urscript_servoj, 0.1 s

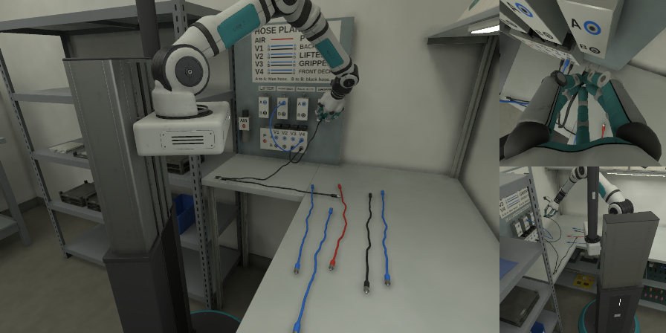R joints -32 53 77 56 49 54, 571 511 270, -13 65 -75, 47 -62 -63, 10, tips 0 -13 147, 12 -4 147, 8 11 147, -7 11 147, -12 -5 147. Torso joints 895. Base. Camera 224 -713 530, 1 93 -37, 100 -2 -2
servoj([-0.5652, 0.9176, 1.3380, 0.9711, 0.8543, 0.9382])
rq_move(239)
set_thumb([0.000, -0.013, 0.147])
set_index([0.012, -0.004, 0.147])
set_middle([0.008, 0.011, 0.147])
set_ring([-0.007, 0.011, 0.147])
set_little([-0.012, -0.005, 0.147])
set_torso([0.895])
set_base([0.000, 0.000, 0.0000])

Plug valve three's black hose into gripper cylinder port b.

servoj([-0.5756, 0.9471, 1.3036, 0.9860, 0.8526, 0.9296])
rq_move(245)
set_index([0.013, -0.004, 0.146])
set_middle([0.007, 0.010, 0.147])
set_ring([-0.007, 0.003, 0.143])
set_little([-0.009, 0.000, 0.144])
set_base([0.000, 0.000, 0.0003])
